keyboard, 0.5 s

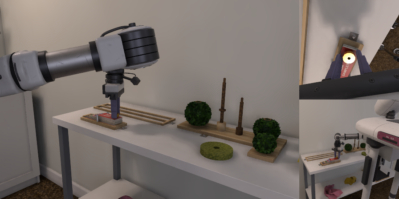R -130 273 932, -1 100 -1, -10 -1 -99, 34. Base. Camera 1105, 0 23 97, 100 0 0

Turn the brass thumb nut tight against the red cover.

> i1 q61
